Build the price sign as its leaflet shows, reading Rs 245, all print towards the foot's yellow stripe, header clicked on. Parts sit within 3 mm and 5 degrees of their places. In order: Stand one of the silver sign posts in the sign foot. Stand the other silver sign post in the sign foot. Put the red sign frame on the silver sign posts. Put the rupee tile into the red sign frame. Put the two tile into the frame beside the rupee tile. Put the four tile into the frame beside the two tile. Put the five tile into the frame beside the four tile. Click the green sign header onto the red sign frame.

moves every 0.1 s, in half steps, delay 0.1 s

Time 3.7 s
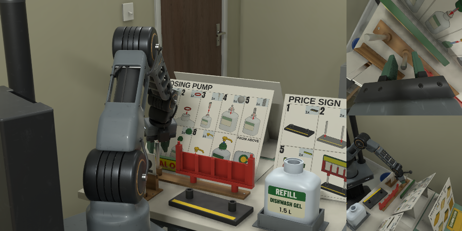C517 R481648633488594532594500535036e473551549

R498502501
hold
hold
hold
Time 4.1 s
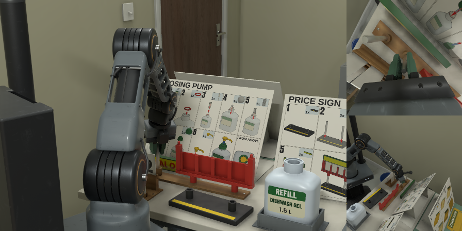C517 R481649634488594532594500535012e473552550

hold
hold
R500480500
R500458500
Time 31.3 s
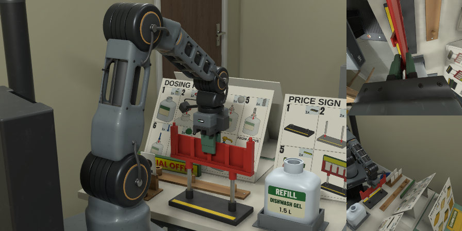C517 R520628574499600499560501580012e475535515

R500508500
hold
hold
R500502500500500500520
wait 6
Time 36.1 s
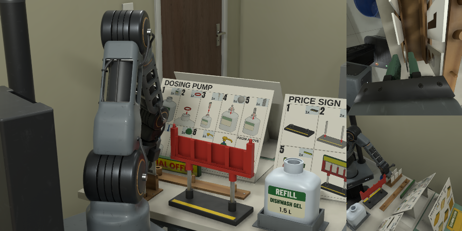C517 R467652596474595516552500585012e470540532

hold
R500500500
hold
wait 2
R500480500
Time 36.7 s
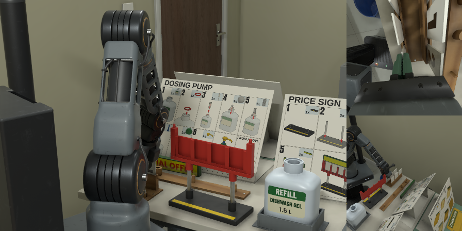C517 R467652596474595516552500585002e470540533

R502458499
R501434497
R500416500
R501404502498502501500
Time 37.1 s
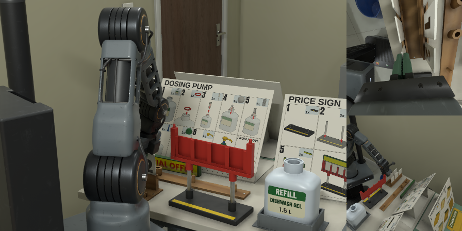C517 R467641595474595516552500585002e468537523

R504400500498504501500
R518402496500504500500
R531406491500504500500
R543410488
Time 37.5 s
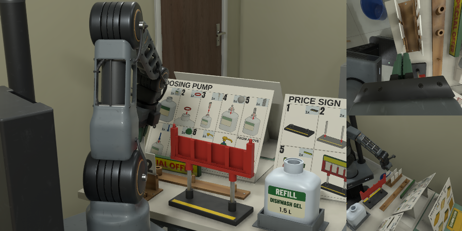C517 R470620595474595516555500584002e466534511

R552414488500504500500
R559418485500504500500
R565420483498504501500
R569426483
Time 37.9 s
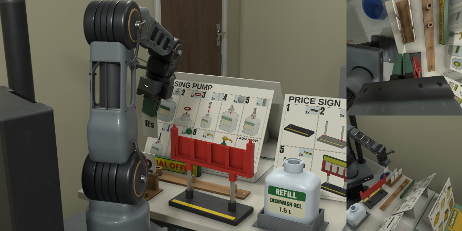C517 R481601592474595517557501582002e466533505

R573438483500502500500
R573462482500504500500
R569492483
R550532489499502498500
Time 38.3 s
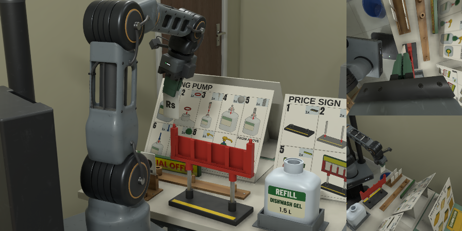C517 R497590588474595518559501581002e467533506

R530560494
R514560496
R504544500
R500526500
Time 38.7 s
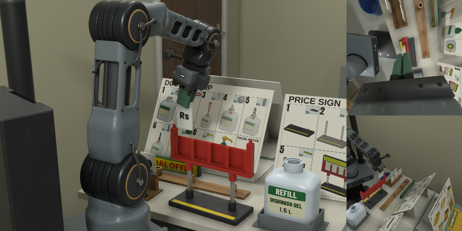C517 R502600586475595518559501580002e469533509

R500510500
R500502500
hold
hold
R500502500
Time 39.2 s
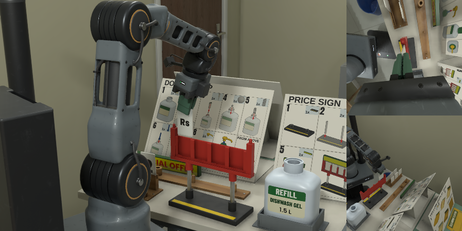C517 R502603587475595518559501580002e469534509

R500506500
R500508500
R500510500
R500512500
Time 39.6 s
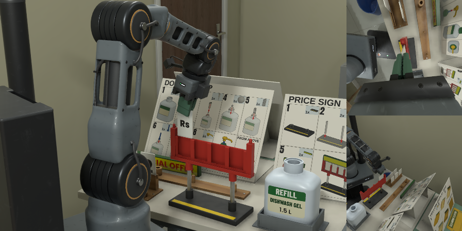C517 R502604587475595518559501580002e470534509

R500512500
R499510498
R499510498
R500512500
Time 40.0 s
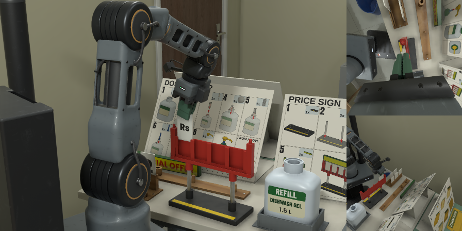C517 R502607586475595518559501580002e470534510

R503512501
R500512500
R500510500
R500510500
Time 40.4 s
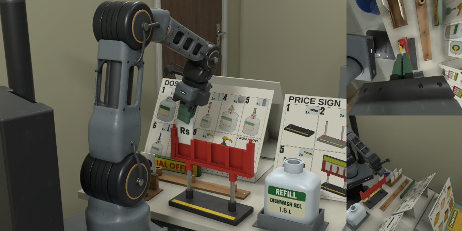C517 R502609587475595518559501580002e471534510

R500512500
R500512500503502501500
R500510500
R502510499500500500500
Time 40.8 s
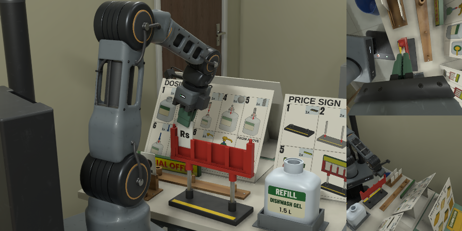C517 R502612587475595519560500580002e471534511

R500512500
R500512500
R500510500
R500510500
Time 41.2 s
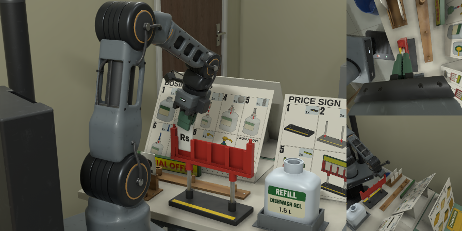C517 R502614587475595518560501580002e471534512

R500512500
R500512500
R500512500
R500512500
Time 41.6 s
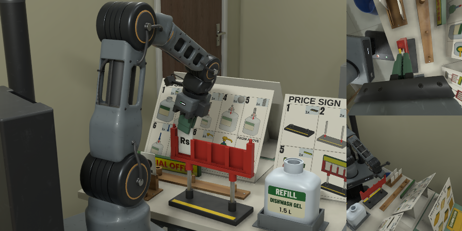C517 R502617587475595518560500580002e472534512

R500510500
R500508500
hold
hold
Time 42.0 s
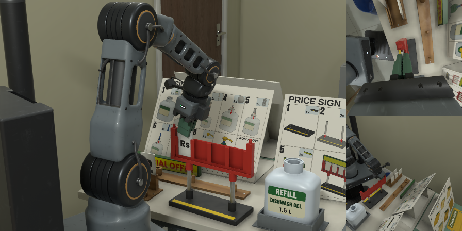C517 R502619587475595518560501580002e472534513

hold
R502498499500500500520
hold
R500500500
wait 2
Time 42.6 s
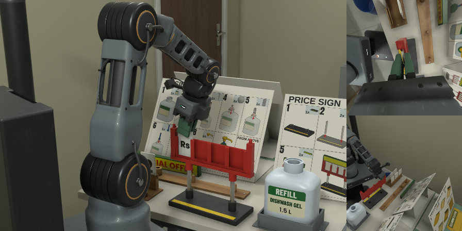C517 R502619587475595518560500580016e472534513

hold
hold
hold
R500476500
R497454503
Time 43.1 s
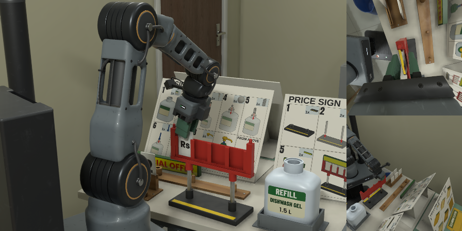C517 R502617587475595518560501580022e472534513

R481444517500498500500
R462448532
R443470549501496502500
R431496558501494502500
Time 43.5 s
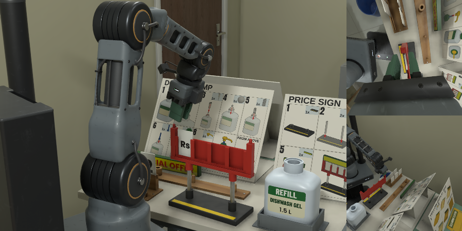C517 R495607593474595518558501581022e470534512

R429524562501494502500
R433544556501496502500
R447564543501496502500
R463580529503494501500
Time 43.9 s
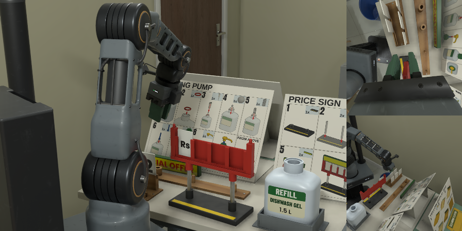C517 R482613604473595517556501583022e470535519

R476590519503494501500
R484586509
R491568504500498500500
R494544502
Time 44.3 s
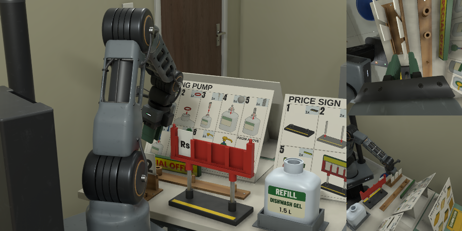C517 R477633608472595516553501585022e472539530

R498524501
R500510500
R500502500
hold
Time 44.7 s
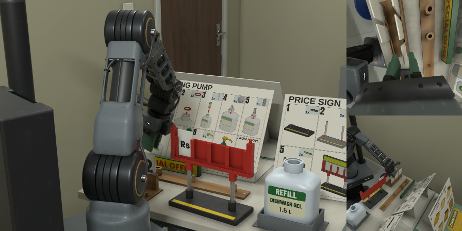C517 R476636608472595516552501585022e472540532

hold
R494518502
R490534507
R490534507
R493524505502500499478
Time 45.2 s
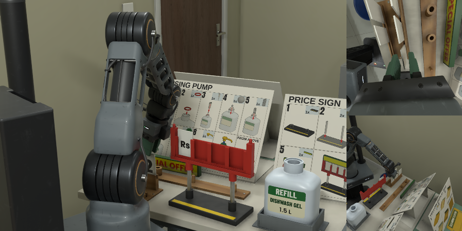C517 R475641609472595516552501585022e472541534

R496514502
R498506501
hold
hold
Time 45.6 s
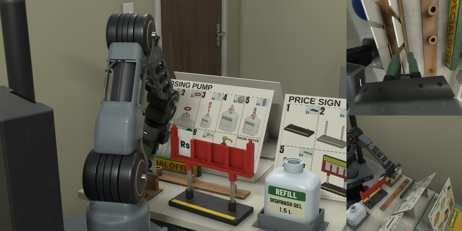C517 R474643609473595517552500585016e472542536

hold
hold
hold
hold
R500482500
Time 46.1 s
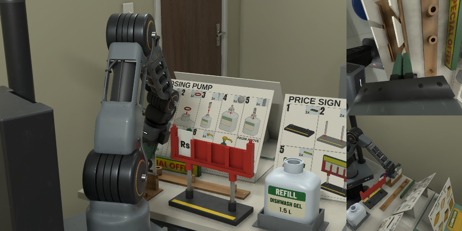C517 R474643609472595517552500585002e472542536

R500460500
R500436500
R500422500
R500410500498502501500
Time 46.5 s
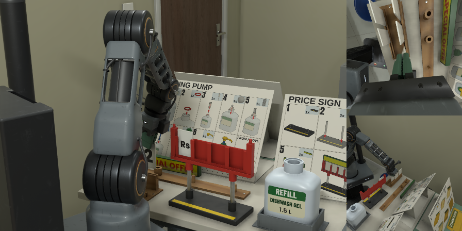C517 R474633609473595517553500585002e471540532

R500402500
R502400499500504500500
R503402497
R515406489500502500500
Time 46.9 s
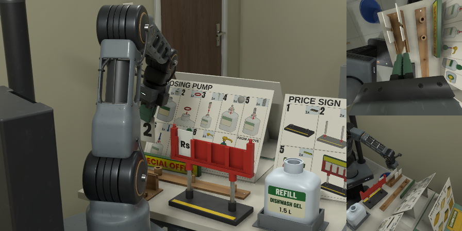C517 R474609609473595518555500584002e469536521

R530414478498502501500
R548426464499504503500
R558440453
R566452447500502500500
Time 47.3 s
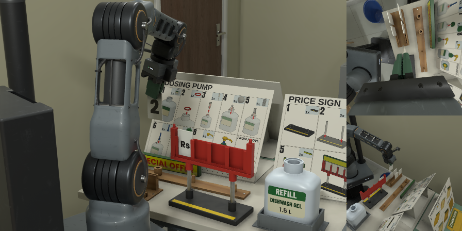C517 R484593602472594518556501583002e468534513

R572466445499504498500
R577480441
R578492440500502500500
R577510441498502501500
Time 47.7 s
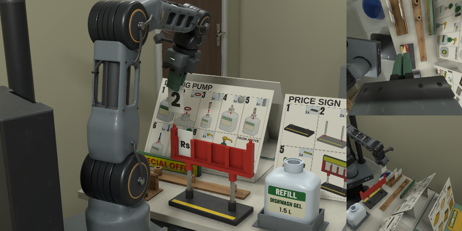C517 R500587589473594519558500581002e468533507

R572528445497504499500
R556550458
R537566471
R520562485500500500500
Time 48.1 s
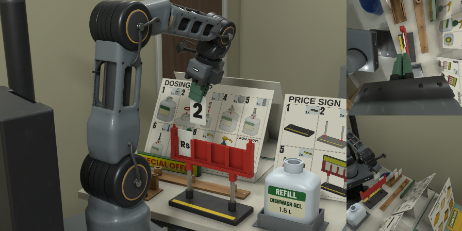C517 R512597580473594519560501580002e470533507

R507544497
R500524500
hold
R500502500
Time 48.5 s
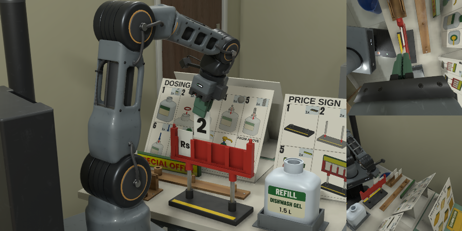C517 R513603579473594519560501580002e471534508

hold
hold
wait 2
R500504500
R500508500
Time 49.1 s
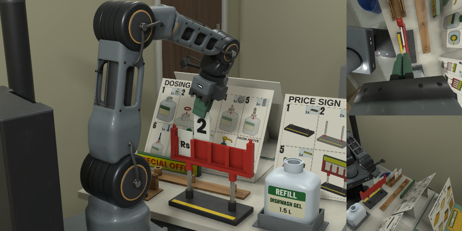C517 R513603579473594519560501580002e471534508

R500510500
R500510500
R500512500
R500512500
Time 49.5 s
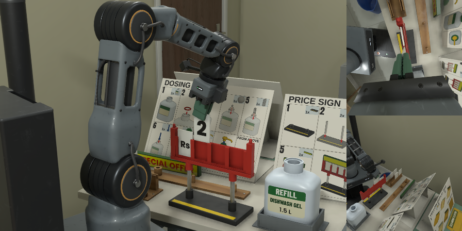C517 R513605579473594519560501580002e471534509

R500512500
R500512500
R500512500
R500510500
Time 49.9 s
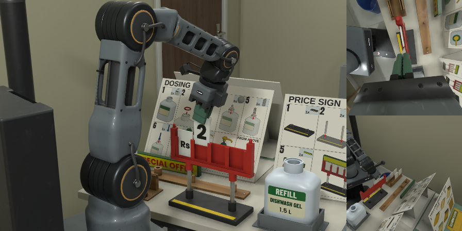C517 R513608579473594519560501580002e472534509

R500510500
R500512500
R500512500
R500510500
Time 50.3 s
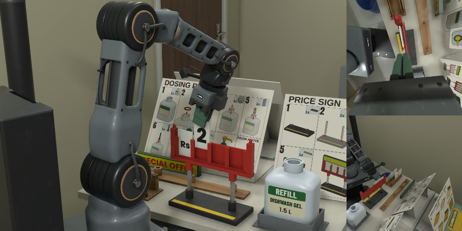C517 R513610579473594519560501580002e473534510

R500510500
R500512500
R500512500
R500510500
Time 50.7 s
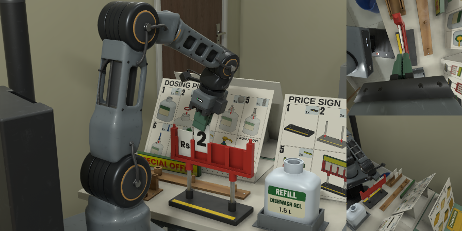C517 R513613579473594519560501580002e473534510

R500510500
R500512500
R500512500
R500512500
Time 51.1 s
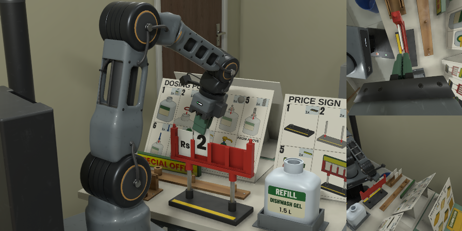C517 R512615579473594519560501580002e474534511

R500510500
R502510499
R502510499
R500510500
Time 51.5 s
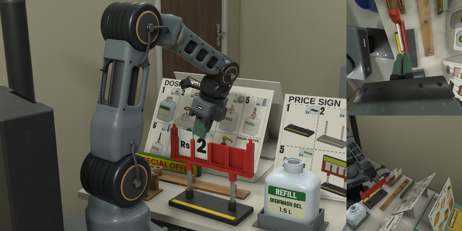C517 R513618579473594519560501580002e475535512

hold
R500502500
hold
hold
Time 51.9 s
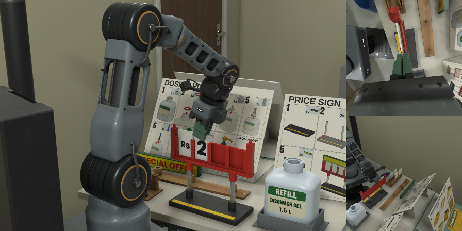C517 R513619579473594519560501580002e475535512

R500500500500500500520
hold
hold
hold
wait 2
